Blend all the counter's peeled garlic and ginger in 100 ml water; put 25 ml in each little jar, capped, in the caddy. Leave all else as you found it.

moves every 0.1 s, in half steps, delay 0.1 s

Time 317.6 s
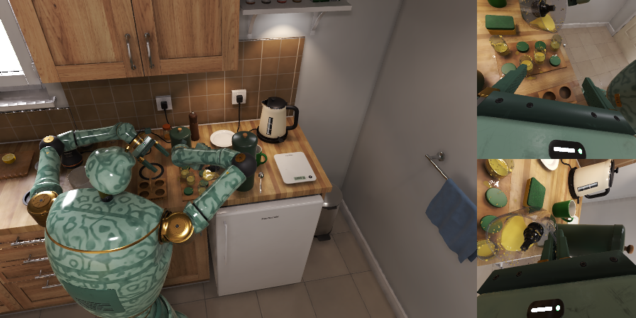C542 R480757539558557558540418540004e509708474 L418766536573563474470495405110e313728518

hold
hold
hold
hold
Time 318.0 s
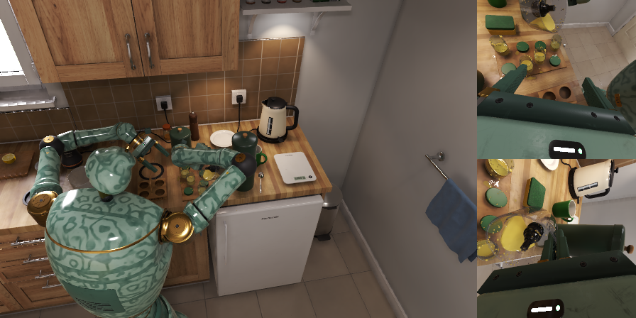C542 R480757539558557558540418540004e509708474 L418766536573563474470495405110e313728518

hold
hold
hold
hold
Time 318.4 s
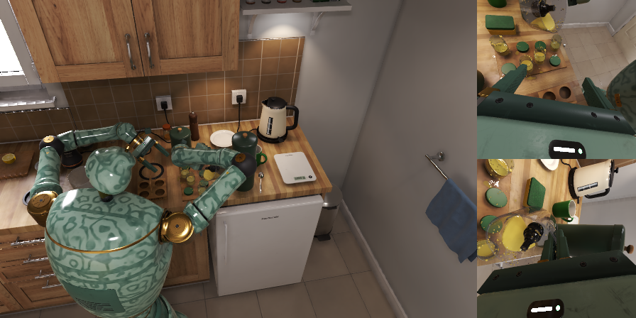C542 R480757539558557558540418540004e509708474 L418766536573563474470495405110e313728518

hold
hold
hold
hold
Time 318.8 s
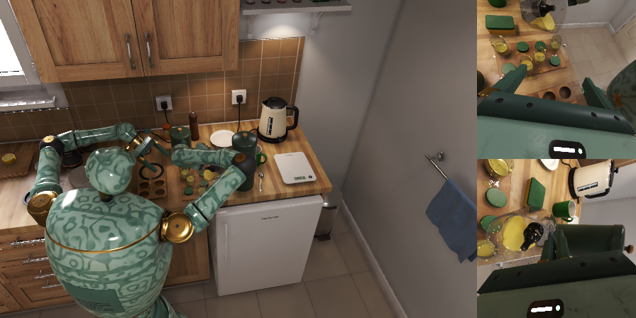C542 R480757539558557558540418540004e509708474 L418766536573563474470495405110e313728518

hold
hold
hold
hold
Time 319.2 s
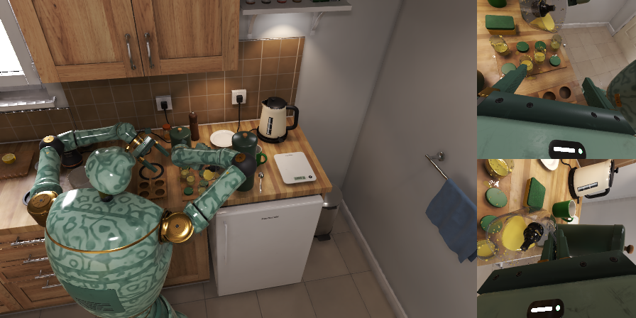C542 R480757539558557558540418540004e509708474 L418766536573563474470495405110e313728518

hold
hold
hold
R499504499501498499500
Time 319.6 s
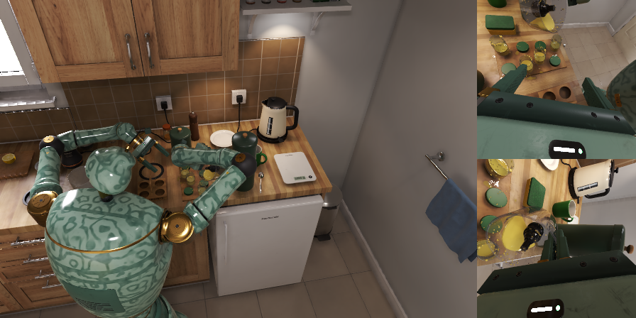C542 R480757539558557558540418540004e509708474 L418766536573563474470495405110e313728518

R499512496503498500500
R499514493503498500500
R499510493503500497500
R496508493506500494500
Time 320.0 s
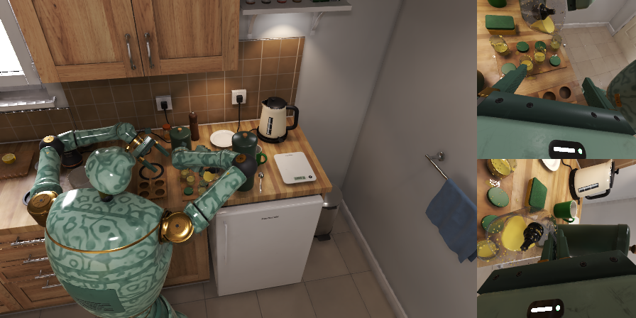C542 R480760538558555560539417539004e510710475 L418766536573563474470495405110e313728518

R494506491506500494500
R494504491507500493500
R494498491509500492500
R492496491509500492500
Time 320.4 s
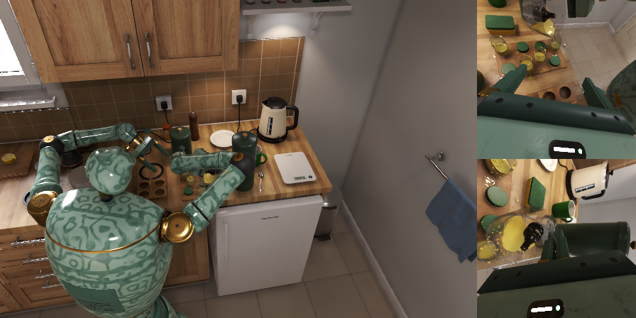C542 R479761537561549563535413534004e508709477 L418766536573563474470495405110e313728518

R492494491509500492500
R493494493509500492500
R493492493507500493500
R494494491506500494500
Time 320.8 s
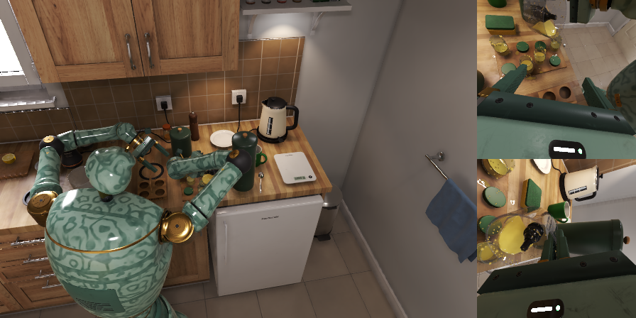C542 R477760536563542566529409529004e504707479 L418766536573563474470495405110e313728518

R496496493506502494500
R496498496
R497496497503500497500
hold
